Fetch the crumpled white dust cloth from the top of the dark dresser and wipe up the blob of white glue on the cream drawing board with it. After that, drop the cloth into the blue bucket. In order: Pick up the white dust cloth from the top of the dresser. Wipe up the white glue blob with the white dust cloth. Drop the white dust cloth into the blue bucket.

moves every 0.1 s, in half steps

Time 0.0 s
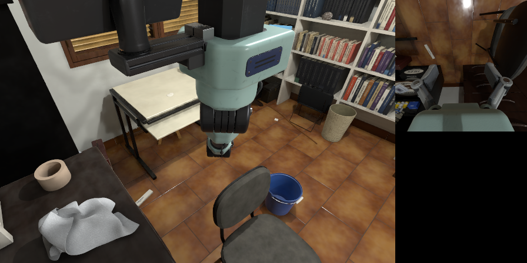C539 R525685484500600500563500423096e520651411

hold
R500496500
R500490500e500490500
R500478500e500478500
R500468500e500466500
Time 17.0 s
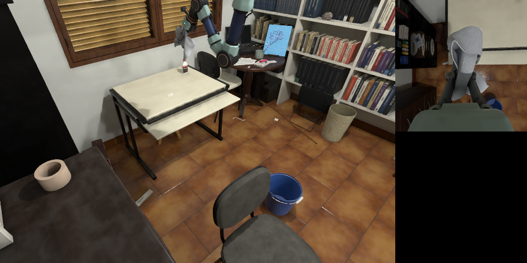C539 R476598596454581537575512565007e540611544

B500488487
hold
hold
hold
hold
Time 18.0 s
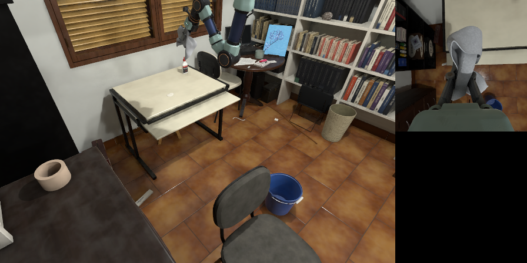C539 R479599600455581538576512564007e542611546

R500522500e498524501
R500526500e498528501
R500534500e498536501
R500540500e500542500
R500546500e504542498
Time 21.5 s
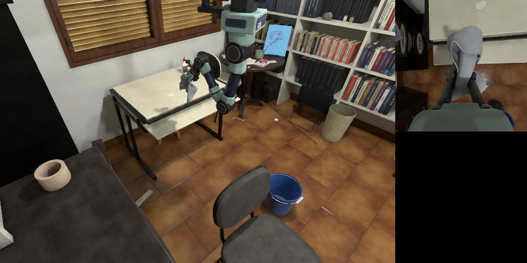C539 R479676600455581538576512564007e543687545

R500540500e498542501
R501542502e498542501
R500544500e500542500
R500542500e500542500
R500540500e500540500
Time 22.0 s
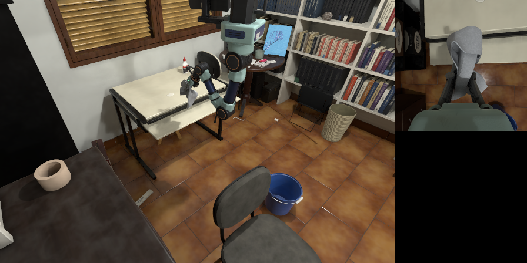C539 R479688600455581538576512564007e543698545

R500540500e500540500
R500538500e498540501
R500534500e496540505
R500526500e490538508
R500520500e494526506
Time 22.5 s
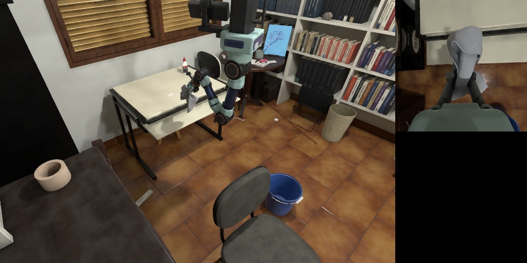C539 R479697600455581539576512564007e542709546

R500514500e498516501
hold
hold
hold
hold
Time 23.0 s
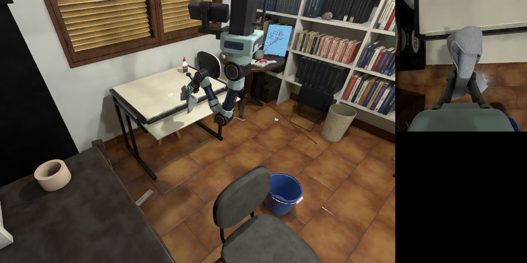C539 R479698600455581539576512564007e542711547

hold
R496500525500504500500
R488498552500510500500
R483496578499514498500
R481496590496514497500
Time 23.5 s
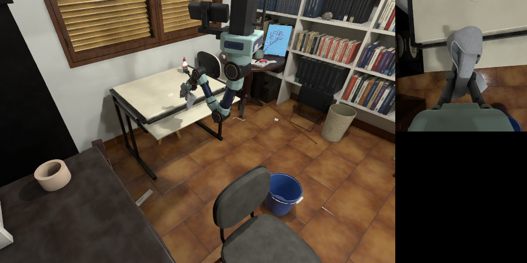C539 R476698612459582541581512558007e537709552

R480496597495514496500
R481496602495514496500
R480496600498514496500
R480496600499512498500
R478494601499512498500
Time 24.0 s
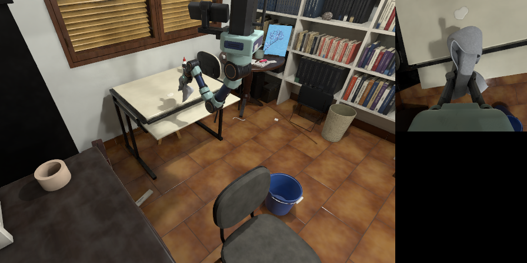C539 R470697639466584541587511549007e526701570

R478494601502512499500
R478494601504510503500
R480494597505508504500
R479494603507508505500
R478494601510508506500
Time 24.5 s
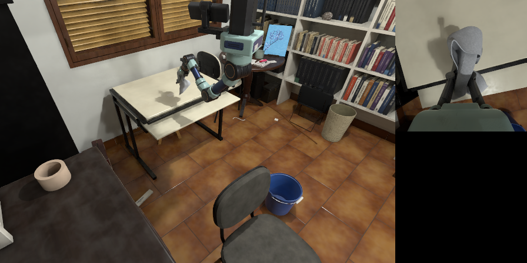C539 R464695667468583546590512542007e520689585

R479494598510508506500
R479494598510508506500
R479492603510508506500
R479492598509506504500
R479494596509506504500
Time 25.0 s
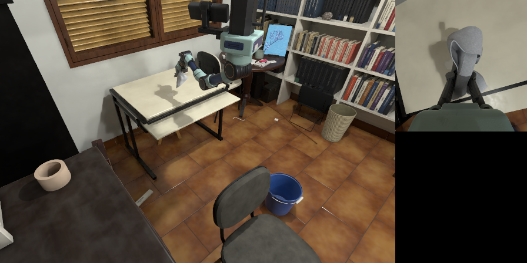C539 R458694691467579553592513538007e515673599

R479494596510506506500
R483494578507504505500
R488494557506504503500
R493496529
R498500508
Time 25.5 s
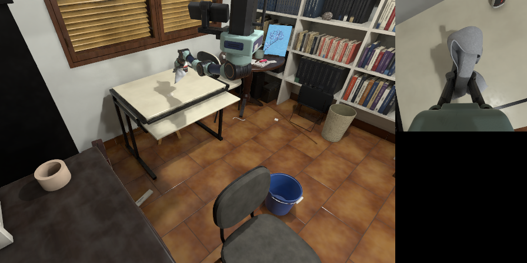C539 R454693709467575558593514535007e512652609

R500502500
hold
hold
R500508500e502510499
R500518500e502520499
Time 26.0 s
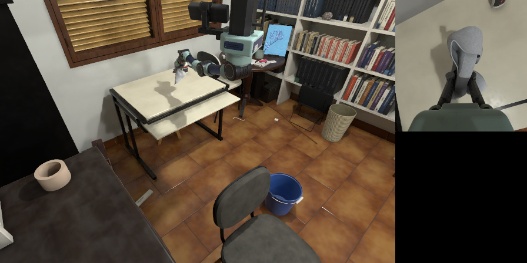C539 R454695709467574558592514535007e512653609

R500530500e500532500
R500538500e500540500
R500550500e502546499
R500556500e502546499
R500556500e502548499
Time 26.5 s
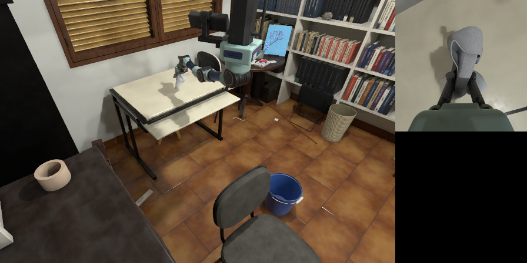C539 R454707709467574558593514535007e512663609

R500550500e502548499
R500544500e500546500
R500542500e500544500
R500542500e500544500
R500540500e500542500
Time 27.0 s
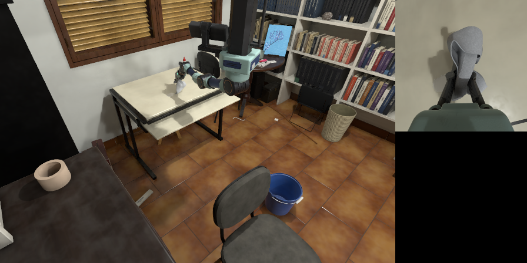C539 R454718709467574558593514535007e512676609

R500540500e500542500
R500542500e500542500
R500542500e500540500
R500540500e500540500
R500538500e500540500
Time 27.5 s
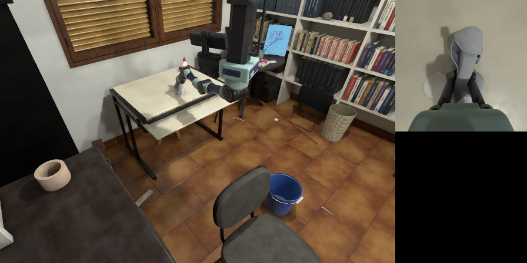C539 R454729709467574558593514535007e512687609

R500538500e500540500
R500534500e500540500
R500524500e500536500
R500514500e500520500
Re500504500
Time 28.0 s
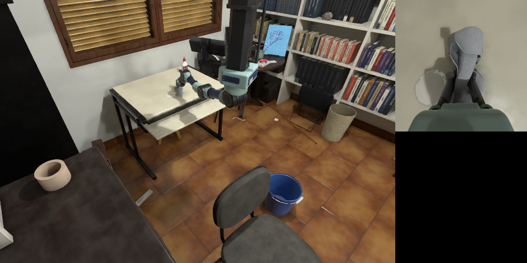C539 R454736709467574558592514535007e512696609

hold
hold
hold
hold
hold
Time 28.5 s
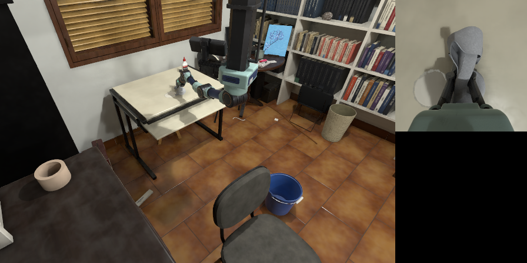C539 R454736709467574558592514535007e512696609

hold
hold
hold
hold
hold
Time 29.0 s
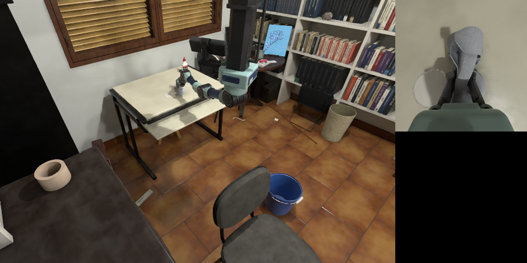C539 R454736709467574558592514535007e512696609

hold
hold
hold
hold
hold
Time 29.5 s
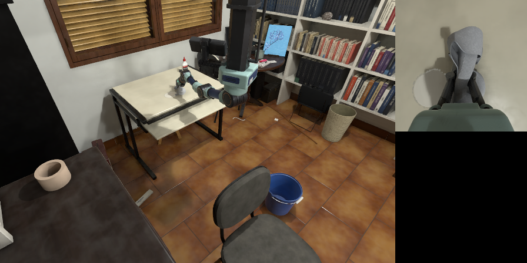C539 R454736709467574558592514535007e512696609

hold
hold
hold
hold
hold
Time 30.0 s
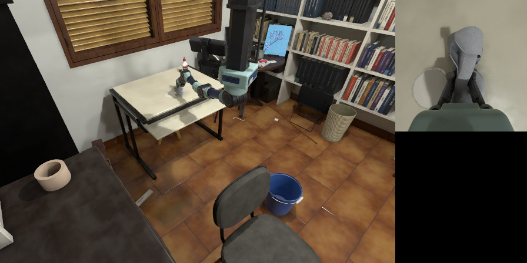C539 R454736709467574558592514535007e512696609

hold
hold
hold
hold
hold
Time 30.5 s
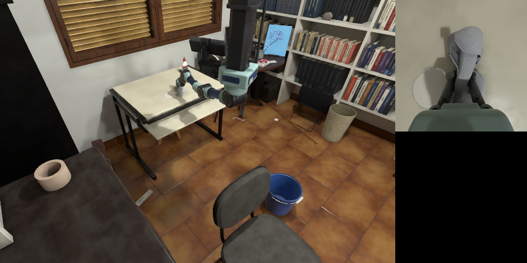C539 R454736709467574558592514535007e512696609

hold
hold
hold
hold
hold
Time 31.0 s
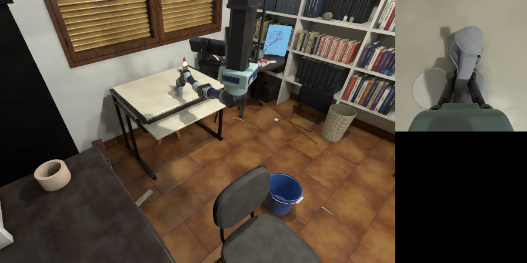C539 R454736709467574558592514535007e512696609

hold
hold
hold
hold
hold
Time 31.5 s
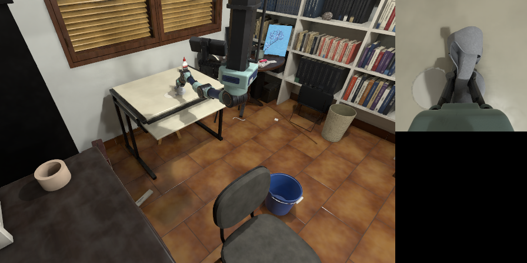C539 R454736709467574558592514535007e512696609

hold
R484506488500498500500
R467506477500494500500
R459506470498494501500
R460504472497494499500
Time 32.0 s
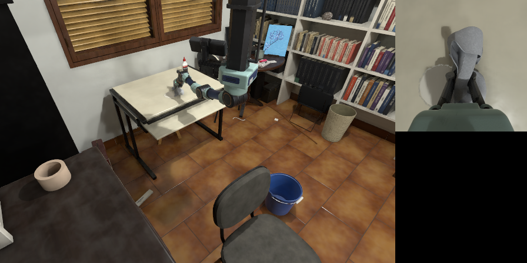C539 R447736705464574557591514539007e509697608

R466504475499494498500
R471504480500494500500
R473506480
R473506480500496500500
R473504480500496500500
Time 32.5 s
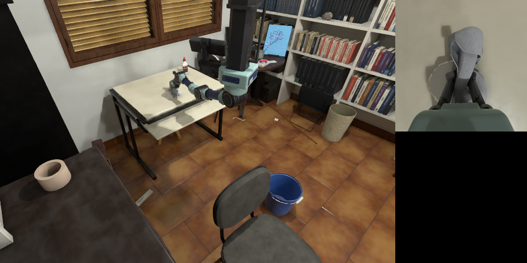C539 R440736700462574555589514543007e506697605

R475504479498496501500
R475506479498494501500
R473506480
R473504480500496500500
R474504478500496500500
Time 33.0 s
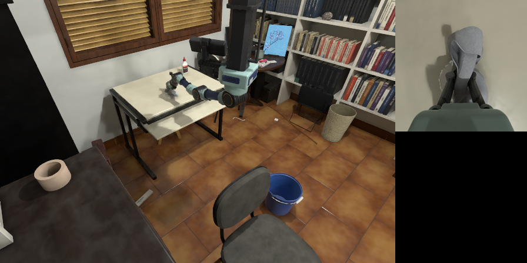C539 R433736695459574554587514547007e503697603

R474504478499494498500
R475504479
R475504479500496500500
R475504479500494500500
R477504479
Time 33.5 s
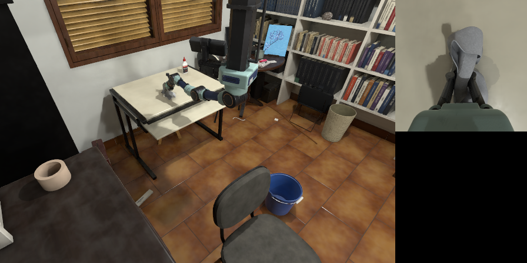C539 R427736690458574552585513550007e500696601

R475504479498496501500
R476504477498494501500
R476504477
R476504477500496500500
R476504477500494500500
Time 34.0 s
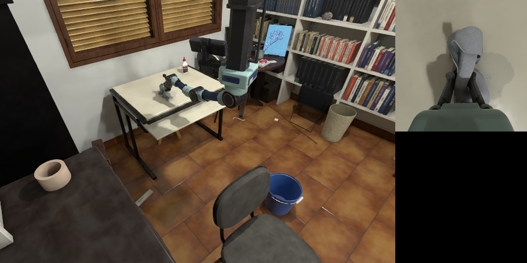C539 R421736685456574550584514553007e498697599

R476504477500494500500
R476504477500496500500
R476504477500496500500
R476504477498494501500
R476502477
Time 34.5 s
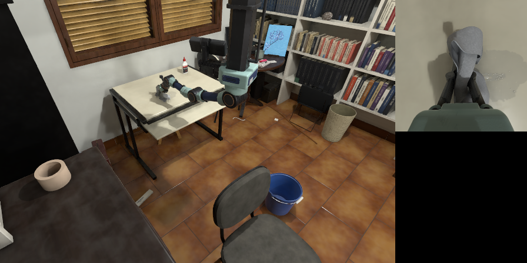C539 R415736679454574548581514557007e495697596

R476498477500496500500
R474494473500494500500
R472486470500492500500
R464468460500492500500
R461452450500490500500
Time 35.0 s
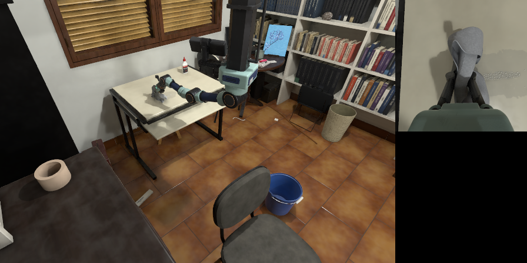C539 R406731670451574545578514562007e492696593

R458450436500488500500
R461458425500488500500
R465470415500488500500
R467480411498486501500
R473488421498486501500
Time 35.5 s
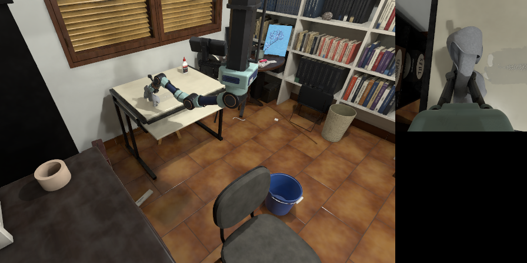C539 R398722650446574540571514569007e488703584

R480492443500490500500
R488496470
R496498489
hold
R500500500500498500500
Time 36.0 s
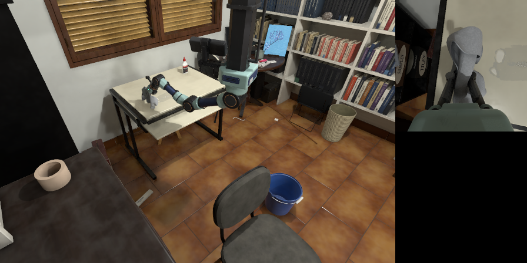C539 R395721642445574538568514572007e487705581

hold
R500500500500498500500
hold
hold
hold
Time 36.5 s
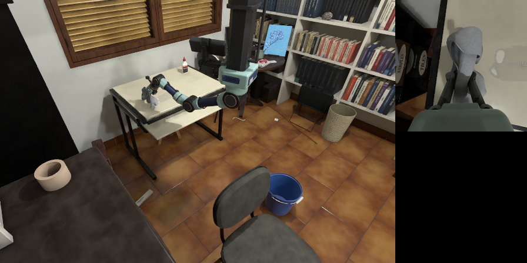C539 R395721642444574537567514573007e487705581

hold
hold
hold
hold
hold
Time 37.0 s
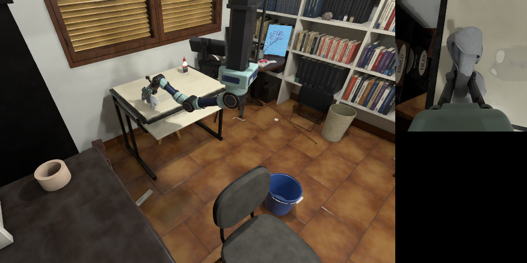C539 R395721642444574537567514573007e487705581

hold
R499522514498500496500
R497546527494502494500
R500560537494504494500
R503558539497504495500
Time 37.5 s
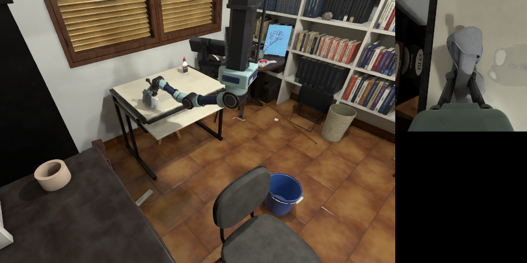C539 R395731648448578536569513571007e486701583

R512548539497504495500
R518530541498506496500
R524516539500506500500
R529510536500506500500
R534508534500506500500
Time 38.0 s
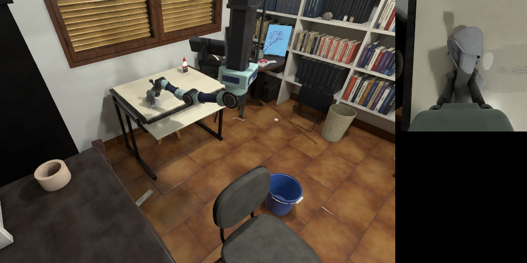C539 R400736658451579538573513567007e488696588

R535508535500508500500
R536508533502506499500
R537506530501506497500
R537506525501506497500
R539508524501506497500
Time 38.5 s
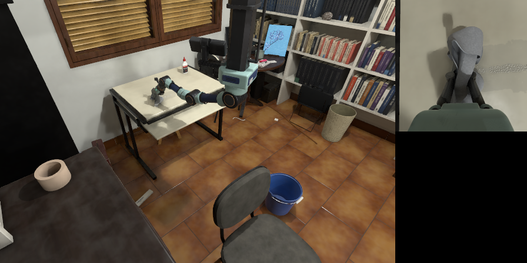C539 R408736666453579541577513563007e492699592

R539508524499506498500
R538506523499506498500
R538508523501506497500
R538508523502506499500
R538506523499506498500
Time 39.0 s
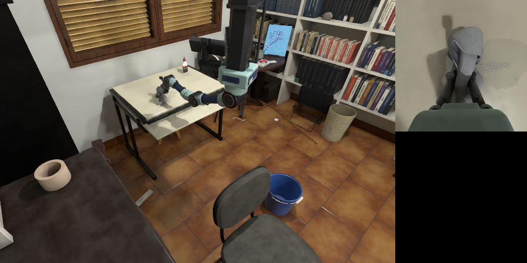C539 R418736673455578543580514558007e496703594

R539506524499506498500
R537506525501508497500
R537508525501508497500
R537508525501506497500
R537506525499506498500
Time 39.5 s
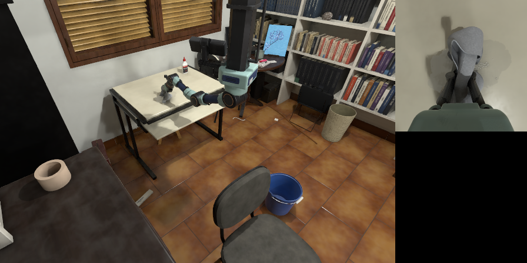C539 R427736680458579546584513553007e500705597

R537506525499506498500
R537506525502508499500
R536508524502508499500
R536508524499506498500
R537506525499506498500
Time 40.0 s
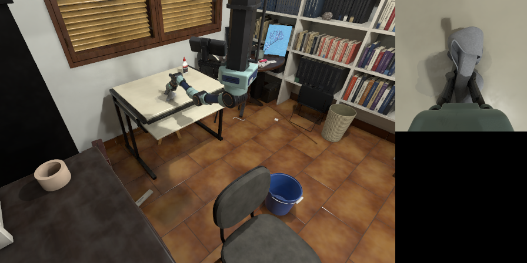C539 R435736687461579548587514548007e504705599

R537506525501508497500
R537506525501508497500
R537506525499506498500
R539504524499506498500
R540502524501508497500
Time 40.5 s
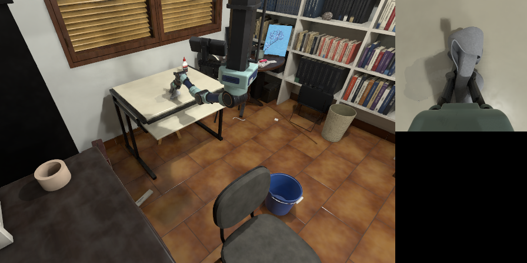C539 R445736694464579550589514543007e508705603

R541500521501508497500
R549492519498508496500
R568478520495510496500
R584466520494514497500
R593458520493516495500
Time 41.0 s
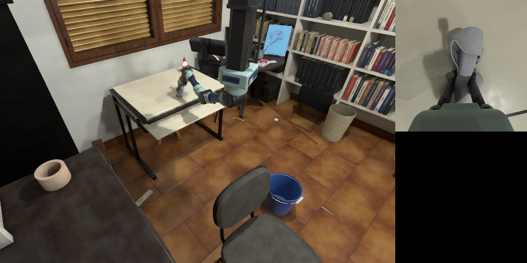C539 R459732699470581551593513535007e514706606

R595456519493516495500
R595456519493514495500
R591458516491514496500
R578462514492514498500
R558472509494510497500
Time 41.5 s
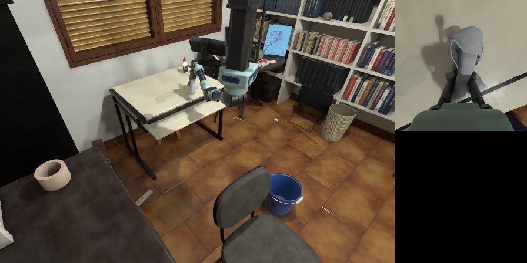C539 R485720704479585548597512521007e523704611

R531486506496506497500
hold
hold
hold
hold
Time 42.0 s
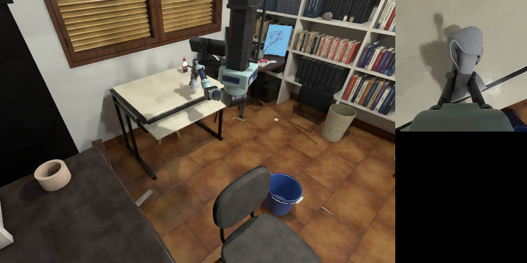C539 R487719704481586548597511520007e524702612

hold
R502500499500502500500
hold
R500500500
hold
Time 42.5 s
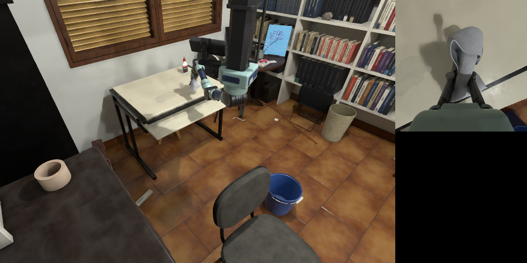C539 R487719704481586548597511519007e524702612

hold
hold
hold
hold
hold
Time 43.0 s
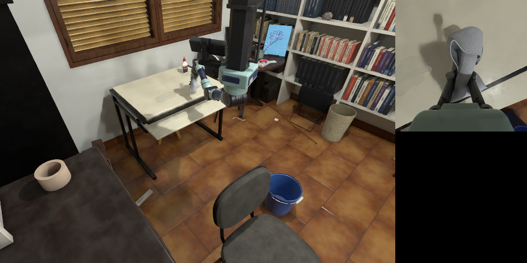C539 R487719704481586548597511519007e524702612

hold
hold
hold
R497502499
R484520495499498498500
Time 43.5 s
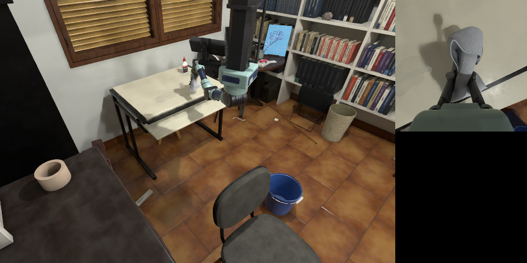C539 R487719704481586548597511520007e524702612

R469540490497496499500
R457552485497494499500
R453556485497492499500
R452554483497492499500
R450546480499492498500
